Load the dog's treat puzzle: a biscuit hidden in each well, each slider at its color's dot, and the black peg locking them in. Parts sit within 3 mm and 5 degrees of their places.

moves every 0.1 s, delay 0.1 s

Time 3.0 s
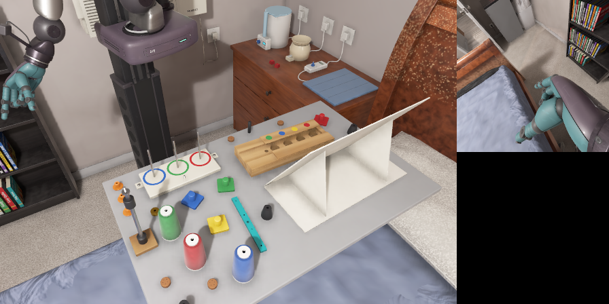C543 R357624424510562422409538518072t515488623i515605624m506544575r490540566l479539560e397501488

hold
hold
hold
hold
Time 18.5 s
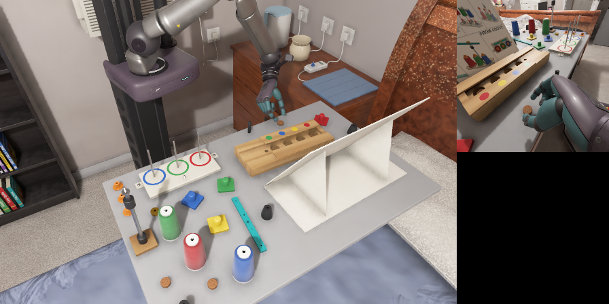C543 R547679491546578457431500427019t515523624i515570625m506543574r490540566l479539560e502569506

R503514496t500504500i500496500
Ri500496500
R500505498t500504500i500496500
Rt499503500i500496500
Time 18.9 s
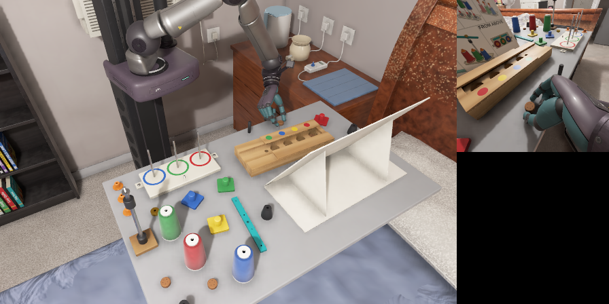C543 R548684490546578457431500427014t516526624i516567625m506543574r490540566l479539559e504572507

Rt499503500i500496500
Rt499504500i500496500
Rt499505500i500495500
R499500500t499503499i500497499
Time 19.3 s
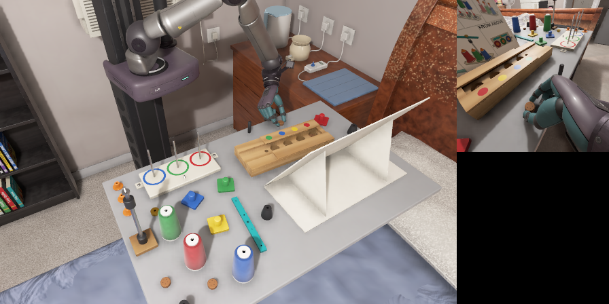C543 R548683489546578457431500427011t517528625i516564626m506543574r490540566l479539559e504572506

R499499500t499507498i501493498m500500497r500500498l500500498
R500496500t499508497i501491497r500500497
R499492500t499509498m500500497l500500497
R501483495501502500500t499507498i500493498m500500497r500500497
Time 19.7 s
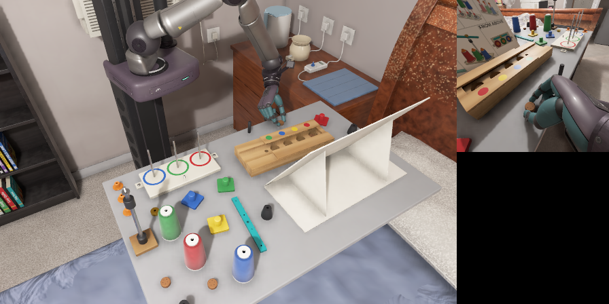C543 R548683489546578457431500427009t516529624i516562625m506543572r490540563l479539557e504571506

R505473487501504501500t500504499i500496499m500500497r500500497l500500498
R511466473502507502500i500497499m500500497l500501498
R518466460503510503500m500500497r500501499
R523471449504512503500m500500499
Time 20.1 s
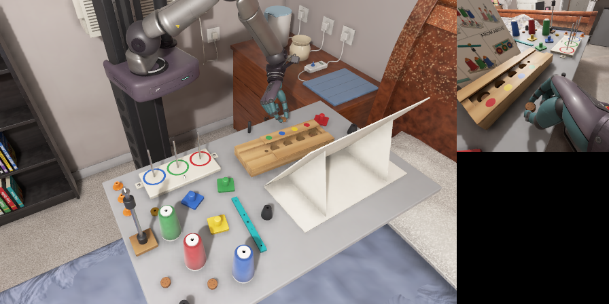C543 R551674483541579455427500432009t515529624i515562625m506544568r490540560l479540555e500566502

R526478444505514503500
R525486445504514503500
R522494451504512503500
R516502462502509502500
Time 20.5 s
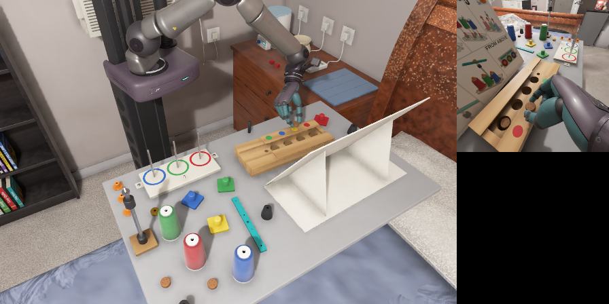C543 R559669465531583454417500444009t515529624i515562625m506544568r491541560l479540554e500569493

R509509477
R503510488500503500500
hold
hold
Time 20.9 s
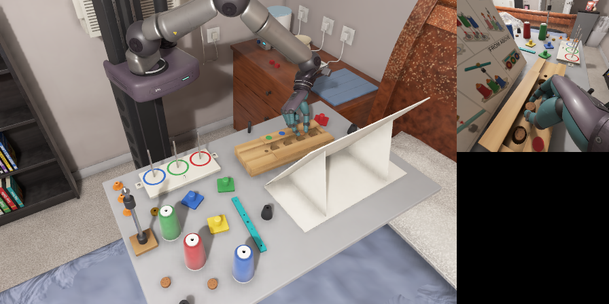C543 R561672459528584453415500448009t515529624i515562625m506544568r491541560l479540554e502574490

Rt501503500
R499500500
hold
R499500501
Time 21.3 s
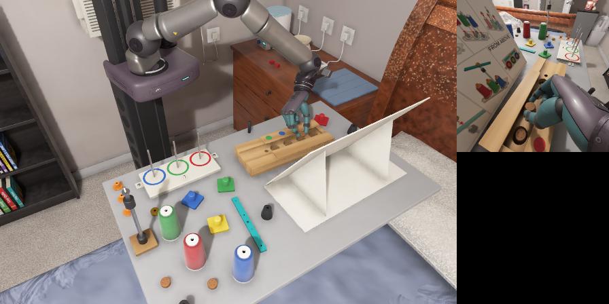C543 R561672459528584453415500448009t516529624i515562625m506544568r491541560l479540554e502575490

R500504501
R500508501
R501511500
R500511500i500498499
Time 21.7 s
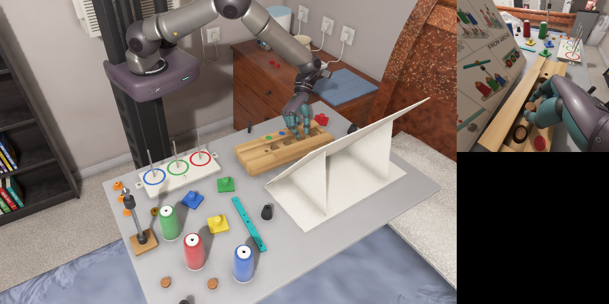C543 R562674459528584453415500448009t516529624i515562625m506544568r491541560l479540554e503576490

Rt500501500i500499500
Rt500499500i500501500
Rt500496500i500503500
R499500499i500503500
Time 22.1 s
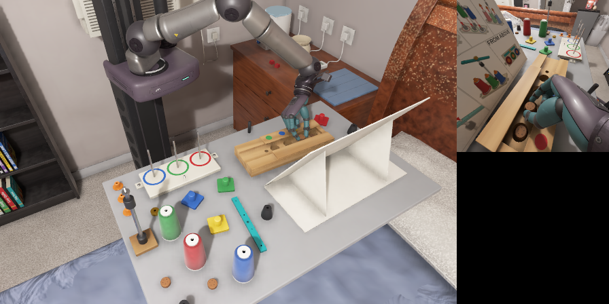C543 R562676459528584453415500448011t516528624i515564625m506544568r491541560l479540554e504577490

Ri500503500
Rt499497500
R499500500t499497500
Rt499497500
hold
Rt499497501
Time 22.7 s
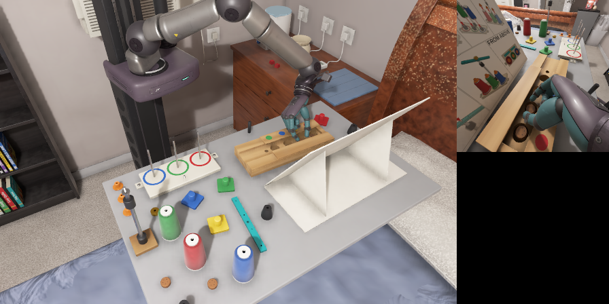C543 R562676459528584453415500448015t517526624i515567625m506544568r491541560l479540554e504578490

Rt499497501
hold
Rt499496500
hold
R498497499t498496500
R496492497
R490487489501500500500t498498501
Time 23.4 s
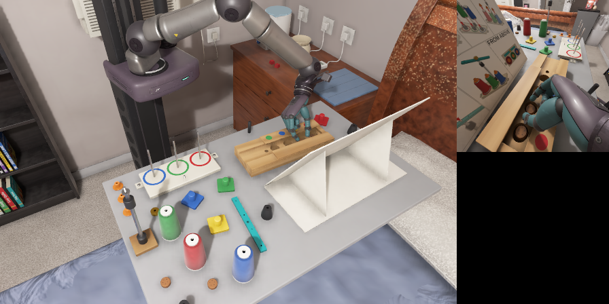C543 R562675459528584453415500448018t515522624i515567625m506544568r491541560l479540554e503577490

R480482478501500501500t500501500m500500502r500500502l500500501
R469479465502500501500t500498500i499506500m500499503l500499502
R461479455502500501500m500500505r499500503l500498503
R456480449502500501500i500505500m500499503e469468477
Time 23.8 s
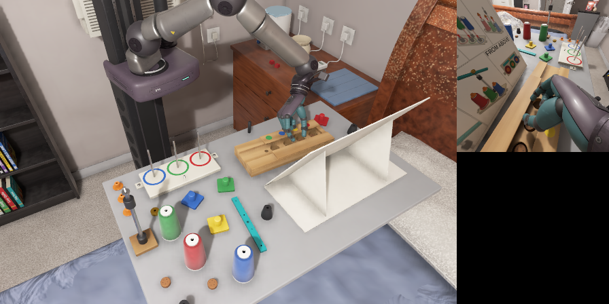C543 R554670450528585455415500448022t515521625i515572625m507543571r490541562l479539557e497569485

R454482447502500501500m500500502r500500502l500500502
R453483446502500501500m500501502r500500502
R453483446502500501500r500500502l501500501
R453484446502500502500l501500501
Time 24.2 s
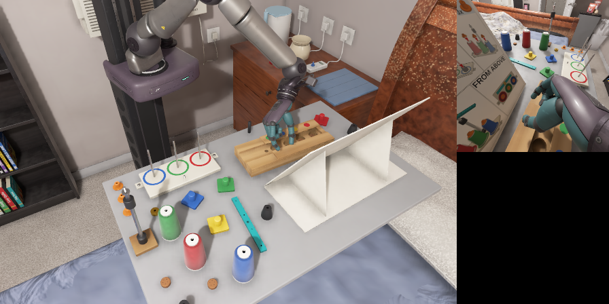C543 R540664433527586457415500448024t515520625i515573625m507544574r490541565l478539559e486560478

R453485446502500502500
R452486446502500502500
R452486446502500501500
R452485445502500501500
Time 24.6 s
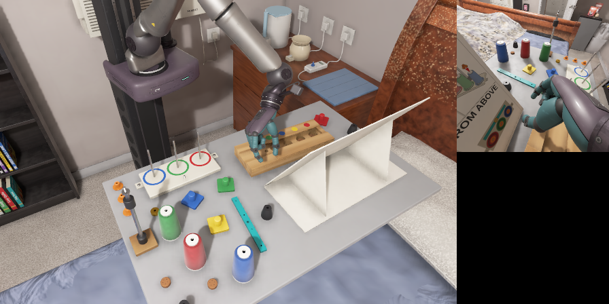C543 R523659413525588459415500447024t515520625i515574625m507544574r490541566l479539559e475553472

R452486445502501501500
R453486445502501501500
R453487446502500501500
R453487446502500501500
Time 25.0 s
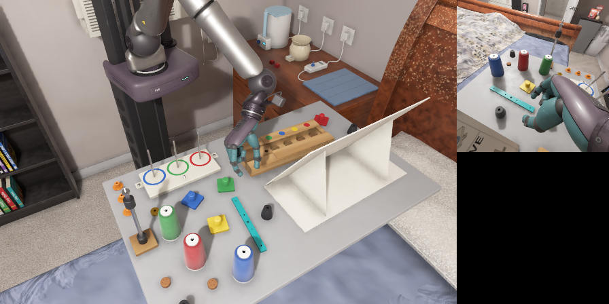C543 R510656398524589461415500448024t515520625i515574625m507544574r490541566l479539559e465550467

R452488446502500501500
R452489445502500502500
R453490445502500502500
R453492445502500501500
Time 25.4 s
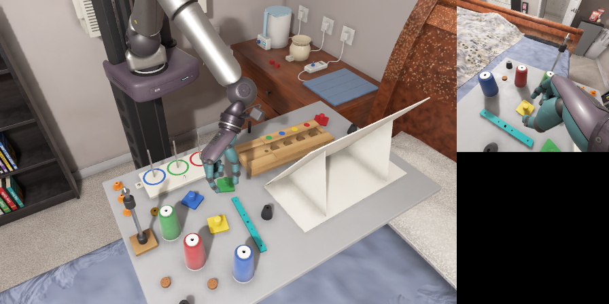C543 R492652378522590464415500448024t515520625i515574625m507544574r490541566l479539559e456550461

R453494445502500501500e479509481
R453498445502500501500e480512479
R453501444502500501500e481517476
R453505445502500501500
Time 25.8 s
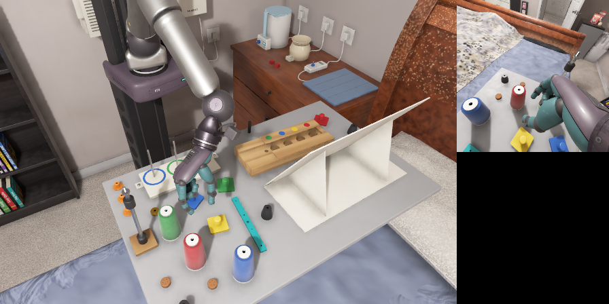C543 R479651363521591466415500448024t515520625i515574625m507544574r490541566l479539559e449553455

R454511445502500501500
R457520448
R462531452501500501500
R470542461501500501500
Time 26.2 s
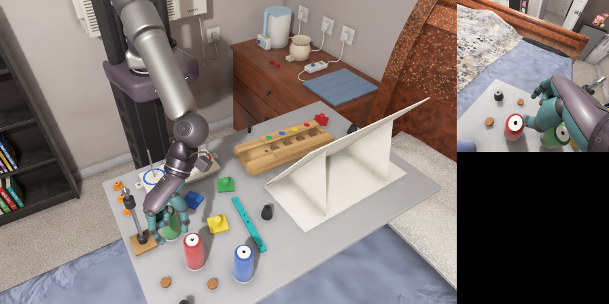C543 R465657345520592468415501448024t515520625i515574625m507544574r490541566l479539559e443562445

R480550472
R489549483
R496539492
R499525498
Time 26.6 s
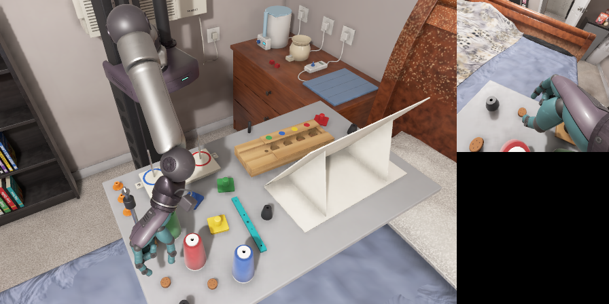C543 R460672338520593469415501448024t515520625i515574625m507544574r490541566l479539559e442575437

hold
R500504501
hold
hold
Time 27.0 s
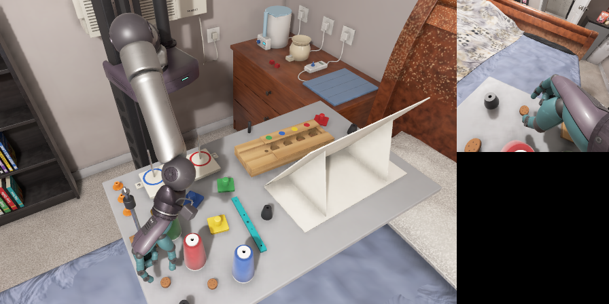C543 R460676337520593469415500448024t515520625i515574625m507544574r490541566l479539559e443577436

hold
hold
hold
R500499502
R501499502
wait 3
